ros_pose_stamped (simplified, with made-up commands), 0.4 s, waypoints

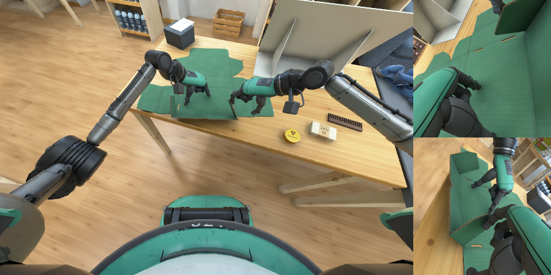R 488 -132 65, 7 12 -99, 49 86 14, 45, tips 14 6 122, 15 88 122, 6 43 74, -10 40 66, -21 39 60. L 576 34 14, 2 -1 -100, -43 90 -2, 65, tips 14 9 124, 14 -97 126, 6 -45 63, -10 -42 56, -22 -42 51. Base. Head 0 50. Camera 169 0 459, 45 0 -89, 0 -100 0
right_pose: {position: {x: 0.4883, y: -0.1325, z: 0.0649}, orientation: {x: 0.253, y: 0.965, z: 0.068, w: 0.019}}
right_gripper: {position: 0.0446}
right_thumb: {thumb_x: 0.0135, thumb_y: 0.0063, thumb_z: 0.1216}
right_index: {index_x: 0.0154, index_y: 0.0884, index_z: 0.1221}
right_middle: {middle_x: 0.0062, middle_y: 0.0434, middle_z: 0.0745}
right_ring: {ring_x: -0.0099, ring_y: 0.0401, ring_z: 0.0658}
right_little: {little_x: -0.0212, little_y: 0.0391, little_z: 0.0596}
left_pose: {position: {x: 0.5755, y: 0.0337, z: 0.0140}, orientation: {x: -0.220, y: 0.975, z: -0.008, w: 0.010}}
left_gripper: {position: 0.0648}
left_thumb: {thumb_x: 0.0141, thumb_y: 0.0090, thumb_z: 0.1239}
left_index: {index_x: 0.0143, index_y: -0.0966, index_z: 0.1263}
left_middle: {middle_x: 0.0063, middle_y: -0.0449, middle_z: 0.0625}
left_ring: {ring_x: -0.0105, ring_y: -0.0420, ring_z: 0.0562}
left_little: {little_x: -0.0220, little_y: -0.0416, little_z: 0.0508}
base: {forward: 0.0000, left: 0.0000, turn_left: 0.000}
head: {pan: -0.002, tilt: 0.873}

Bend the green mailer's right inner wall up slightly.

right_pose: {position: {x: 0.4786, y: -0.1691, z: 0.1033}, orientation: {x: 0.200, y: 0.977, z: 0.069, w: 0.015}}
right_gripper: {position: 0.0439}
right_thumb: {thumb_x: 0.0146, thumb_y: 0.0067, thumb_z: 0.1201}
right_index: {index_x: 0.0149, index_y: 0.0863, index_z: 0.1196}
right_middle: {middle_x: 0.0062, middle_y: 0.0440, middle_z: 0.0748}
right_ring: {ring_x: -0.0097, ring_y: 0.0408, ring_z: 0.0657}
right_little: {little_x: -0.0208, little_y: 0.0390, little_z: 0.0603}
left_pose: {position: {x: 0.5746, y: 0.0369, z: -0.0072}, orientation: {x: -0.220, y: 0.975, z: -0.001, w: 0.002}}
left_gripper: {position: 0.0495}
left_thumb: {thumb_x: 0.0154, thumb_y: -0.0051, thumb_z: 0.1272}
left_index: {index_x: 0.0149, index_y: -0.0888, index_z: 0.1281}
left_middle: {middle_x: 0.0063, middle_y: -0.0452, middle_z: 0.0632}
left_ring: {ring_x: -0.0107, ring_y: -0.0422, ring_z: 0.0560}
left_little: {little_x: -0.0216, little_y: -0.0416, little_z: 0.0507}
base: {forward: 0.0001, left: 0.0000, turn_left: 0.000}
head: {pan: 0.001, tilt: 0.873}
